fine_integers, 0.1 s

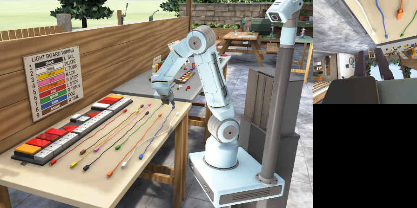R 203 -321 957, -48 -45 -76, 70 -72 -1, 22. Base. Camera 631 1047 1460, -23 -91 -33, -97 24 0
20333,-32111,95718,25251,10326,-9500,2199,0,0,0

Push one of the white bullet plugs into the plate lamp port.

17560,-35811,93040,23714,11125,-10171,2198,-5,-3,0
